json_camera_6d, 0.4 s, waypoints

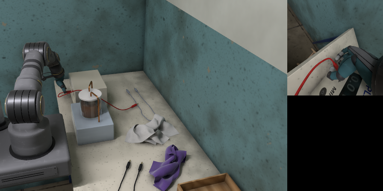R -406 -10 1611, 39 89 22, -30 -11 95, 15, tips 14 20 91, 14 59 91, 5 36 62. Base. Camera 836, 4 -87 -50
{"arm": {"position": [-0.406, -0.010, 1.611], "rotation": [-0.869, 0.440, -0.226, -0.300, -0.106, 0.948], "gripper": 0.015, "thumb": [0.014, 0.020, 0.091], "index": [0.014, 0.059, 0.091], "middle": [0.005, 0.036, 0.062]}, "base": [0.000, 0.000, 0.000]}

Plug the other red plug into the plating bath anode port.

{"arm": {"position": [-0.413, -0.122, 1.554], "rotation": [-0.865, 0.445, -0.232, -0.308, -0.107, 0.945], "gripper": 0.014, "thumb": [0.014, 0.021, 0.091], "index": [0.014, 0.058, 0.092], "middle": [0.005, 0.036, 0.062]}, "base": [0.000, 0.000, 0.000]}
